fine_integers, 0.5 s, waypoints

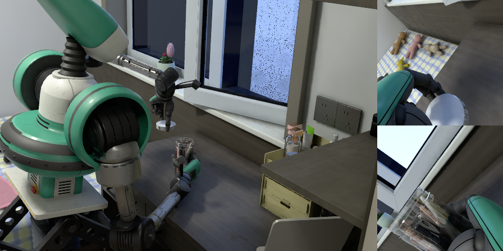R 488 136 80, 14 99 5, 99 -14 2, 28, tips 16 21 123, 21 68 124, 4 59 124, -12 64 120, -27 78 108. L 459 194 191, 0 0 -100, -41 -91 0, 60, tips 15 -8 124, 24 -83 126, 6 -83 125, -10 -43 56, -22 -42 51. Base. Camera -364 -1079 781, 55 75 -37, 82 -58 3
48790,13620,8012,-12616,-11161,-13510,2813,1580,2050,12284,2075,6810,12434,438,5917,12422,-1191,6395,12046,-2708,7791,10842,45912,19416,19104,-30711,6551,15,6004,1547,-769,12449,2389,-8284,12557,568,-8262,12505,-989,-4305,5582,-2193,-4231,5085,0,0,0

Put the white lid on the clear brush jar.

48792,13605,7934,-12595,-11137,-13520,1338,1506,4870,11565,2025,5097,11991,477,5013,12062,-1139,5799,11853,-2736,7643,10857,48430,11097,18641,-31157,4191,35,4532,1833,-4949,11536,2203,-6055,12231,526,-6152,11968,-1000,-4334,5568,-2159,-4232,5072,-15,-19,-1
